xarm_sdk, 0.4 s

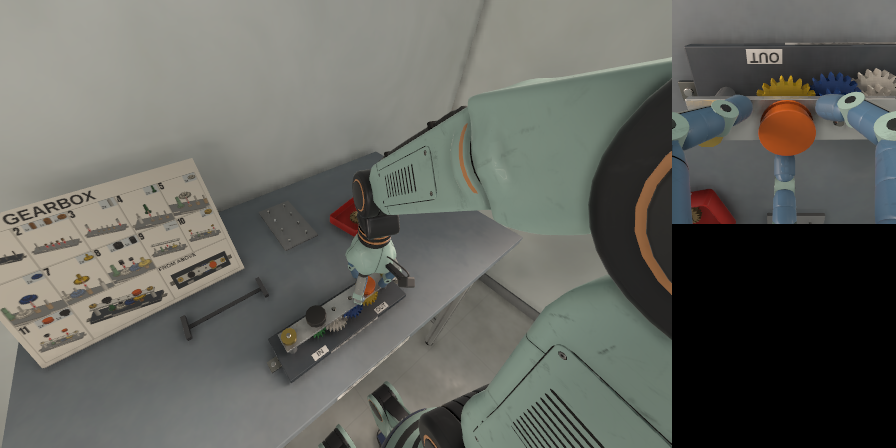R 259 -83 80, 0 1 -100, 52 86 1, 53, tips 0 -35 146, 31 18 146, -29 17 146. Base. Camera 46 161 569, 58 -43 -69, -60 -80 0
arm.set_servo_cartesian([259.2, -83.5, 80.0, 179.5, -0.2, 148.9])
arm.set_gripper_position(319)
arm.move_thumb(0.0, -35.1, 146.0)
arm.move_index(30.7, 17.6, 146.2)
arm.move_middle(-28.7, 17.3, 146.2)
base.move(0.0, 0.0, 0.0)

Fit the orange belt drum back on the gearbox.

arm.set_servo_cartesian([258.7, -83.1, 80.3, 179.5, -0.2, 148.9])
arm.set_gripper_position(145)
arm.move_thumb(0.0, -22.1, 142.4)
arm.move_index(13.2, 7.7, 140.0)
arm.move_middle(-11.8, 6.9, 139.9)
